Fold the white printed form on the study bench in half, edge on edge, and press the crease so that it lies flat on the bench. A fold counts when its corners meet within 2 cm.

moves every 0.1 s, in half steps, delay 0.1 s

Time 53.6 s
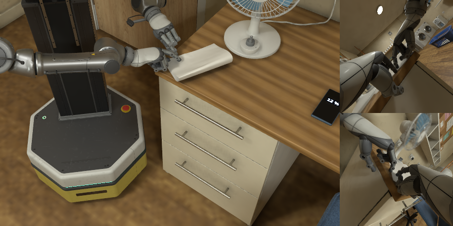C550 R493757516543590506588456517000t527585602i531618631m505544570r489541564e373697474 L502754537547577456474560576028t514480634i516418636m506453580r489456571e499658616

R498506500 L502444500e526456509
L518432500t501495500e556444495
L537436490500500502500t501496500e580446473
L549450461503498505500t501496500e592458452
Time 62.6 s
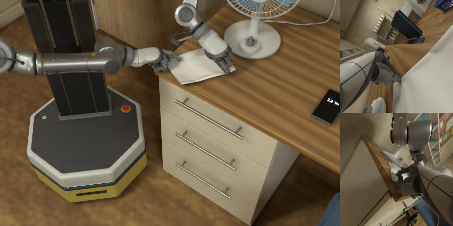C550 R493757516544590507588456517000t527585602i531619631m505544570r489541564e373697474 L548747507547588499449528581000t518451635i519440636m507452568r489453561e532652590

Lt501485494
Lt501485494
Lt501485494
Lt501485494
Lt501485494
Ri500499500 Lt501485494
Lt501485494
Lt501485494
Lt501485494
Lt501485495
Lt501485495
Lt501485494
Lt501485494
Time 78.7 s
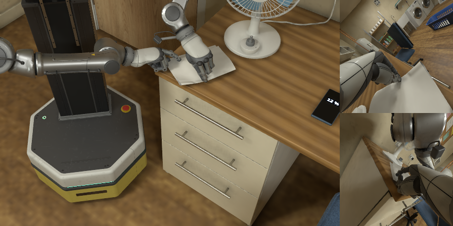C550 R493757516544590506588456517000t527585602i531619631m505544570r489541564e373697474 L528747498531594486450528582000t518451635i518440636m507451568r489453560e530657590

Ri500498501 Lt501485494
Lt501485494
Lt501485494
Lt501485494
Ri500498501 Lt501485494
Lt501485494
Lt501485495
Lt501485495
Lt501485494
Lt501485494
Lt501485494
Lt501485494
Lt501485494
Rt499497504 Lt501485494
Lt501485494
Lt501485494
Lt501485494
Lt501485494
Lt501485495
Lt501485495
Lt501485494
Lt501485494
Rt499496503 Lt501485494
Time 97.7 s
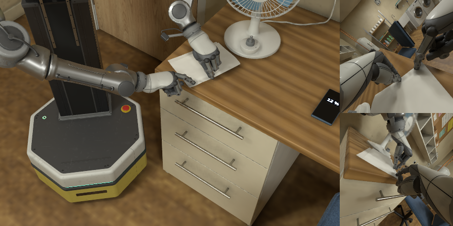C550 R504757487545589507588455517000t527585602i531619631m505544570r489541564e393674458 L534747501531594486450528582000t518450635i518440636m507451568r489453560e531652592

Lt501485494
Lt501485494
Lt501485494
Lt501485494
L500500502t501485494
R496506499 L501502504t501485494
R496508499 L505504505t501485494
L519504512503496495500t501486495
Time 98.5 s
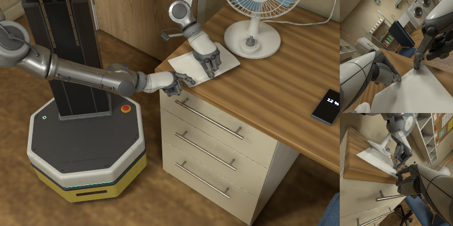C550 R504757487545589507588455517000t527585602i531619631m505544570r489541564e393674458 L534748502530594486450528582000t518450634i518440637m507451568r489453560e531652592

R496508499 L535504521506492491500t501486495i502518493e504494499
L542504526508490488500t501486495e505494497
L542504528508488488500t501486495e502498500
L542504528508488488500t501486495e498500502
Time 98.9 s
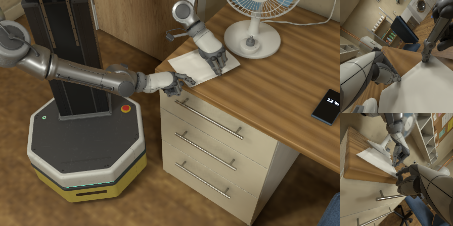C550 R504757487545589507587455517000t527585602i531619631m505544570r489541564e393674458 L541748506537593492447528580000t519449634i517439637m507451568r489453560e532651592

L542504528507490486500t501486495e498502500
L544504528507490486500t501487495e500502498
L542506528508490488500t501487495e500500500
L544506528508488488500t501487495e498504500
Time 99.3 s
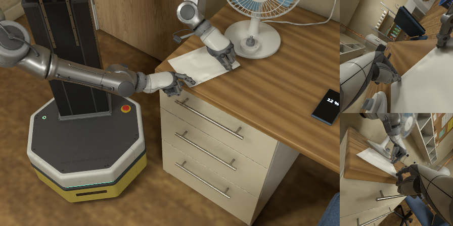C550 R504757487545589507587455517000t527585602i531619631m505544570r489541564e393674458 L550748511545589500444529578000t519449634i517439637m507451568r489453560e532650592

Ri499487504 L542504526508488488500t501487495e498506500
L528504519504494491500t501487495e498506498
Lt501487495
L503504505502498498500t501487495
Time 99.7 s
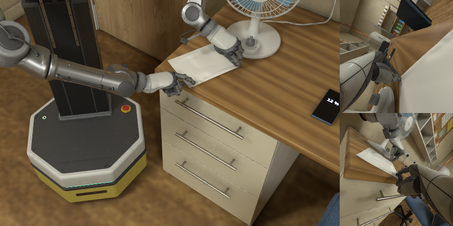C550 R504757487545589507587455517000t527585602i531619631m505544570r489541564e393674458 L558748516551586505441530575000t519449634i517439637m507451568r489453560e532650593

Ri499486504 L501504504t501487495
Lt501487495
Lt501487495
Lt501487495
Ri499486505 Lt501487495
Lt501487495
Lt501487495
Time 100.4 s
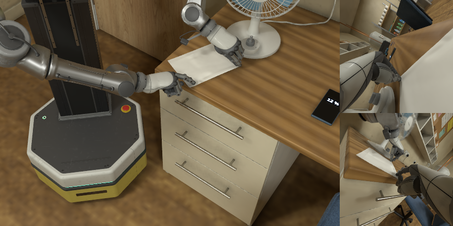C550 R504757487545589507587454517000t527585602i531619631m505544570r489541564e393674458 L558748516551586506441530575000t519449634i517439637m507451568r489453560e531651593

Lt501487495
Ri499486504 Lt501487495
Lt501487495
Lt501487495
Lt501487495
Lt501487495
Ri499486503 Lt501487495
Lt501487495
Ri498486503 Lt501487495
Lt501487495
Lt501487495
Lt501487495
Ri499486504 Lt501487495
Lt501487495
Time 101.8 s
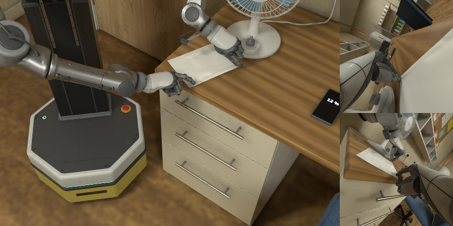C550 R504757487545589507587455517000t527585602i531619631m505544570r489541564e393674458 L558748516551586506441530575000t519449634i517439637m507451568r489453560e531651593

Lt501487495
Ri499486505 Lt501487495
Lt501487495
Lt501487495
Lt501487495
Lt501487495
Lt501487495
Lt501487495
Lt501487495
Lt501487495
Lt501487495
Ri499486504 Lt501487495
Lt501487495
Lt501487495
Lt501487495
Ri498486503 Lt501487495
Lt501487495
Lt501487495
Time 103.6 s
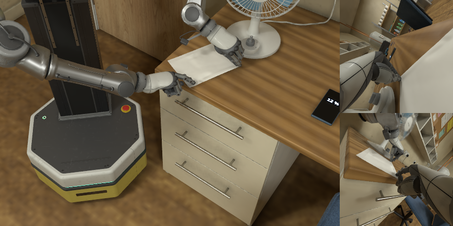C550 R504757487545589507587454517000t527585602i531619631m505544570r489541564e393674458 L558748516551586506441530575000t519449634i517439637m507451568r489453560e531651593

Ri499486504 Lt501487495
Lt501487495
Lt501487495
Lt501487495
Lt501487495
Lt501487495
Lt501487495
Lt501487495
Ri499485505 Lt501487495
Lt501487495
Lt501487495
Lt501487495
Lt501487495
Lt501487495
Lt501487495
Ri499486504 Lt501487495
Lt501487495
Lt501487495
Lt501487495
Lt501487495
Lt501487495
Lt501487495
Lt501487495
Lt501487495
Lt501487495
Lt501487495
Lt501487495
Lt501487495
Lt501487495
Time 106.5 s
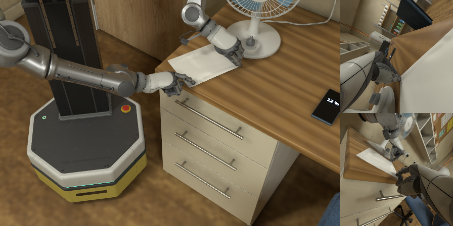C550 R504757487545589507587454517000t527585602i531619631m505544570r489541564e393674458 L558748516551586506441530575000t519449634i517439637m507451568r489453560e531651593

Lt501487495
Lt501487495
Lt501487495
Ri498486503 Lt501487495
Lt501487495
Lt501487495
R500498502 Lt501487495
R503486504 L498506502t501487495
R500472502i499489504 Lt501487495
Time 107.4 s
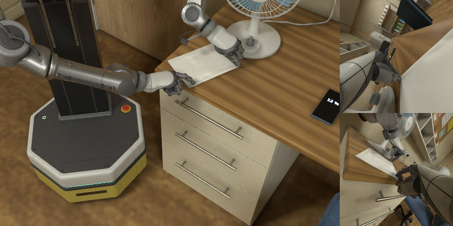C550 R505756487544589507588455517000t527585602i530614632m505544570r489541564e393674458 L558748516551586506441530575000t519449634i517439637m507451568r489453560e531651593

R491462498i500494502 L501504504t501487495
R472454485i501504499 L498490502t501487495
R448450468i501510497 L498468502t501487495
R432454459i501512497 L486444493t500496498i502509497m500501502r500501502e516462501
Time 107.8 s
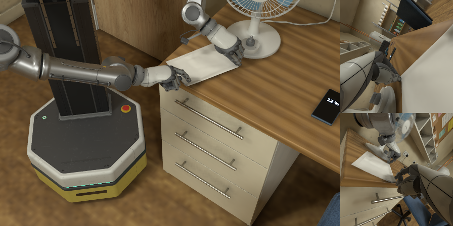C550 R501748485543590506588457517000t527585602i530608634m505544570r489541564e388672452 L558746516551586507441529575000t518450635i517439636m507451568r489453560e531650593

R423464454i501508498 L468430482t499502499i501501499m500502504r500501505e516466497
R421472451 L452432473t499506500i500502499m500503508r500504508e511480496
R418476449 L444436465t498510500i499497500m500501509r500503508
R418480447 L436442458t498512500i499494500r500501506
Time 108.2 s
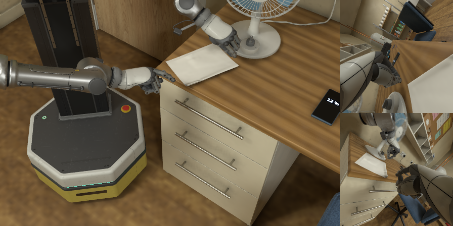C550 R484740474543590506588456517000t527585602i531618631m505544570r489541564e371668440 L550732511551586506441529575000t518455634i517440636m507454574r489456567e534643593

R418484447 L432448455t498512500i499491500m500499504
R415488446 L451466471t498512500i499489500e499528486
R416492448 L482488489t498511500i499489500m500500501
R444496465 Lt498511500i500488500
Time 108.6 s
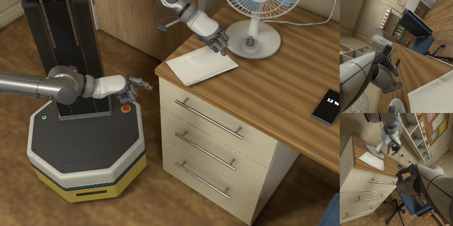C550 R466737462543590506588456517000t527585602i531618631m505544570r489541564e355660431 L539723504551586507441529575012t515469635i516430636m507453580r489456571e534649591

R479500488 Lt498511500i500489500
Lt498511500i500489500
L498498502t498511499i500489499
Lt498511499i500489499
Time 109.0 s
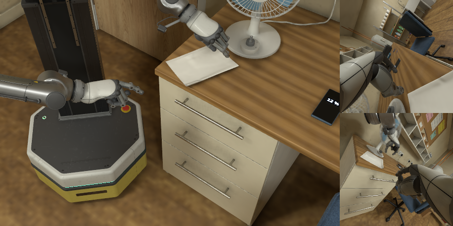C550 R462737459543590506588457517000t527585602i531618631m505544570r489541564e350655429 L539724504551586507441529575032t513483635i516415636m507453580r489456571e534649590

R496498501 Lt498512500i500489500
Lt498512500i500489500
Lt498511500i500489500
Lt498510499i500489500
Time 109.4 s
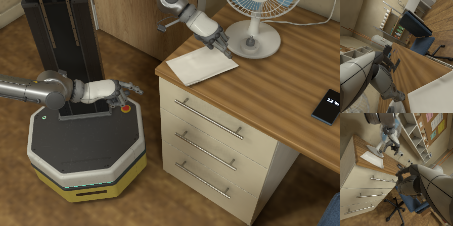C550 R462737459543590506588457517000t527585602i531618631m505544570r489541564e350655429 L539723503551586507441529575051t511496634i516403635m507453580r489456571e534649590

Lt498510499i500489499
Lt499508499i500493499
hold
hold
R503500505
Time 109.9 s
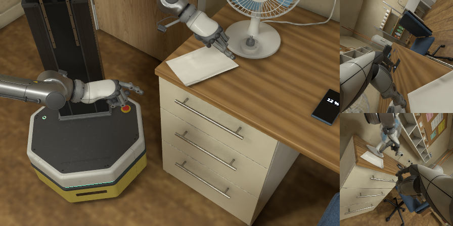C550 R462737459543590506588457517000t527585602i531618631m505544570r489541564e350655429 L539723503551586507441529575073t509510633i516388634m507453580r489456571e534649590

R534506526
R567512548
R581516559
R581520559
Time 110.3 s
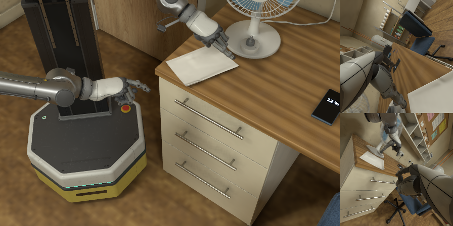C550 R469739464543590506588457517000t527585602i531618631m505544570r489541564e357659432 L539723503551586507441529575073t509510633i516388634m507453580r489456571e534649590

R581522559
R579522557
R576522552
R567522546
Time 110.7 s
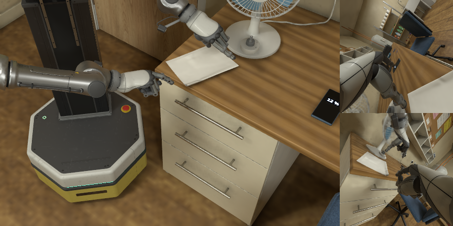C550 R488744476543590507588457517000t527585602i531618631m505544570r489541564e373668441 L539723503551586507441529575073t509510633i516388634m507453580r489456571e534649590

R546528534
R526536519
R514532509
R510524508
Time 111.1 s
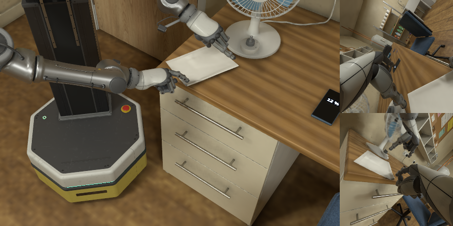C550 R499751483543590506588457517000t527585602i531618631m505544570r489541564e386671450 L539723504551586507441529575073t509510633i516388634m507453580r489456571e534649590

R508518511
R508516511
R506516507
R501516506
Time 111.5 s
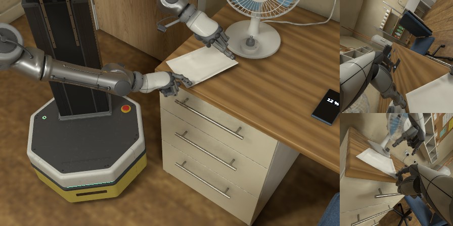C550 R501756485543590506588457517000t527585602i531618631m505544570r489541564e390673455 L539723504551586507441529575073t509510633i516388634m507453580r489456571e534649590

hold
hold
hold
R498502500i500495502
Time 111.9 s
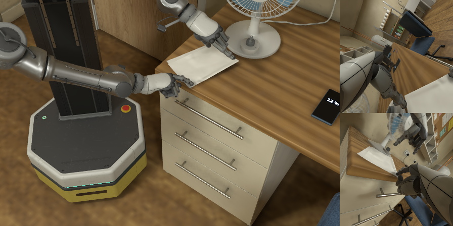C550 R502758486544590507588456517000t527585602i531622630m505544570r489541564e391674457 L539723504551586507441529575073t509510633i516388634m507453580r489456571e534649590

Ri500494502
R501500504i500493502
R505494505
R505486505i500493503
R503476505
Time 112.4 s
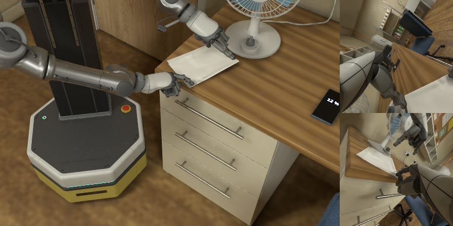C550 R503757486544590506588456517000t527585602i531618631m505544570r489541564e391674457 L539723503551586507441529575073t509510633i516388634m507453580r489456571e534649590

R498462502
R491454498i500502499
R470450484i500504498
R448450468
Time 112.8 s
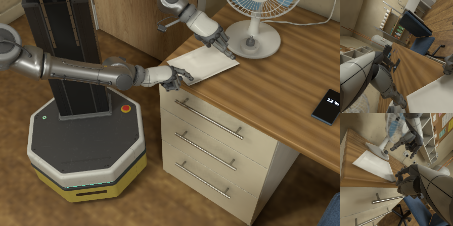C550 R503750486543590506588457517000t527585602i531615633m505544570r489541564e389672453 L539723504551586507441529575073t509510633i516388634m507453580r489456571e534649590

R434458458
R428468456
R423478453
R422482449
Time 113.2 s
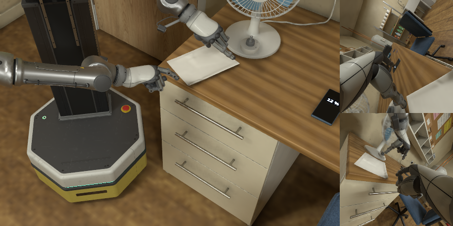C550 R488740476543590506588457517000t527585602i531618631m505544570r489541564e374668442 L539723503551586507441529575073t509510633i516388634m507453580r489456571e534649590

R420484447
R418486447
R416490448
R423494453
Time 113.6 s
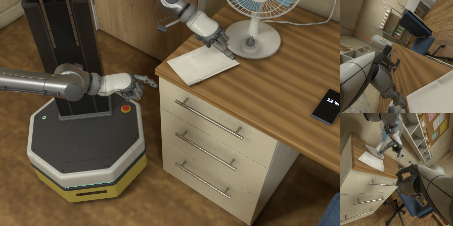C550 R470737464543590506588456517000t527585602i531618631m505544570r489541564e358661433 L539723503551586507441529575073t509510633i516388634m507453580r489456571e534649590

R451496471
hold
R498500500
hold
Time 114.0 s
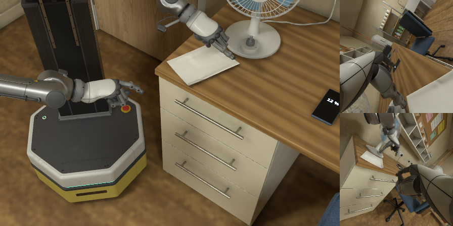C550 R462737459543590506588456517000t527585602i531618631m505544570r489541564e350655429 L539723504551586507441529575073t509510633i516388634m507453580r489456571e534649590

hold
hold
hold
hold
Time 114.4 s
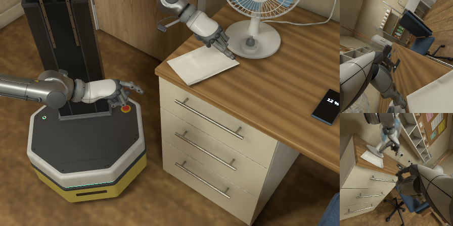C550 R462737459543590506588457517000t527585602i531618631m505544570r489541564e350655429 L539723503551586507441529575073t509510633i516388634m507453580r489456571e534649590

hold
hold
hold
hold
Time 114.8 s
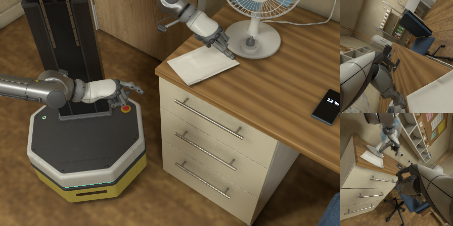C550 R462737459543590506588457517000t527585602i531618631m505544570r489541564e350655429 L539723503551586507441529575073t509510633i516388634m507453580r489456571e534649590

hold
hold
hold
hold
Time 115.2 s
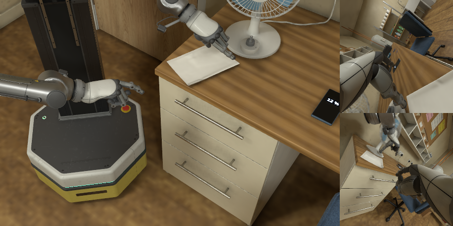C550 R462737459543590506588457517000t527585602i531618631m505544570r489541564e350655429 L539723503551586507441529575073t509510633i516388634m507453580r489456571e534649590

done
